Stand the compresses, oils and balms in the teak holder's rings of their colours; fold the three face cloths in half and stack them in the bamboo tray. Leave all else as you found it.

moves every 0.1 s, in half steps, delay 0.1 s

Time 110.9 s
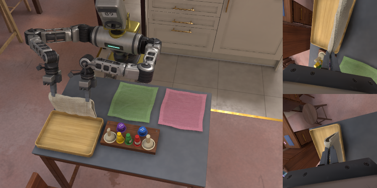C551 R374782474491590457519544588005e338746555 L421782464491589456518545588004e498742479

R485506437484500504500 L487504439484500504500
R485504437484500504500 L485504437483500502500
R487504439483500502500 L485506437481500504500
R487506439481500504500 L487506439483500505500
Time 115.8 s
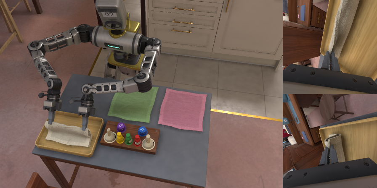C551 R369809450485571431516570569005e339762549 L416809440485571431514571569004e495758476

R505526528 L506526527
R506528527 L506526527
R506528527 L506528527
R506526527 L506528527
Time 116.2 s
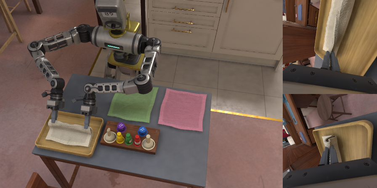C551 R370815457485571431516571569005e338765552 L417815447485570431514571569004e495760476

R506526527 L505526526
R505524523e494506514 L505524523
R504520519e495502510 L505520520
R505516514 L504516516
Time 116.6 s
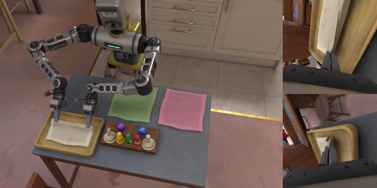C551 R371820461485571431516570569005e336766555 L418820451485570431514571569004e495763476

R502512509 L502512509
L501504504
R500502503
hold
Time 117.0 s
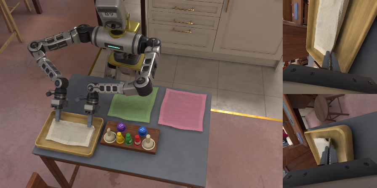C551 R372821462485571431516570569005e336767555 L419821452485571431514571569004e495764476

hold
R500500500500500500516 L499500499500502500516
hold
hold
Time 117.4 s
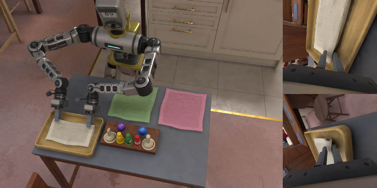C551 R372821463485571431516570569021e336767556 L418821452485571431515571569020e495764476

hold
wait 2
R501498504 L503496506
R501494510 L502492511
R502488517 L504488519
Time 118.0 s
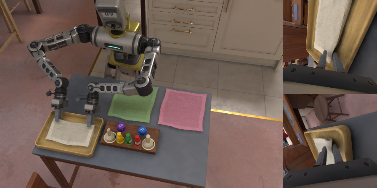C551 R372821464485571431516570569021e336767556 L419821453485570431515571569020e495764476

R505484523500498500500 L506484524
R509478527 L507478529501498499500e499482501
R507472529503500500500 L506474530504498499500e496480501
R506468527507500499500e497486506 L505468528507500499500e500478500
